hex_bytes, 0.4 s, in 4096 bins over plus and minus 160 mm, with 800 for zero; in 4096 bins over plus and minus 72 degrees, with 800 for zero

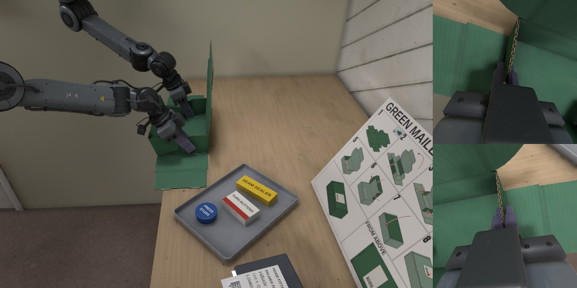R -99 604 809, 56 83 3, 4 0 -100, 7. L -118 616 1038, 34 94 6, 17 0 -99, 7. Base. Camera 1455, -2 59 80, 100 3 0

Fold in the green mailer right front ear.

800800800800800800FFF8087F679E8128017E5FFF800800800
